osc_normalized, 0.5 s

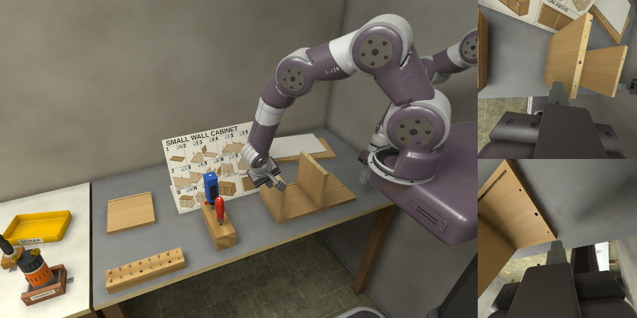R 406 -128 882, -10 32 -94, -32 -91 -27, 0. L 418 305 1001, 33 -41 -85, -3 -91 42, 0. Base. Camera -279 698 1659, 76 -31 -57, -39 -92 -2

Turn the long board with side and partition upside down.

[0.024, 0.018, -0.161, 0.000, 0.000, 0.000, 1.00, 0.027, -0.045, -0.534, -0.149, 0.042, 0.017, 1.00, 0.000, 0.000, 0.000]
